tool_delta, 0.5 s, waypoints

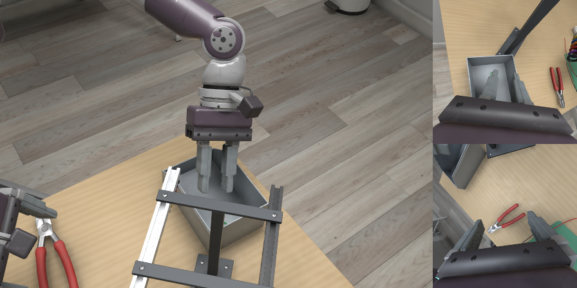R -213 547 269, 32 91 26, -4 29 -96, 94. L 25 580 410, -2 76 -65, -96 -21 -20, 29. Camera 1481, 4 76 65, 100 -5 0

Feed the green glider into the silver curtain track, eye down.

R500500500 L475474577527487504500
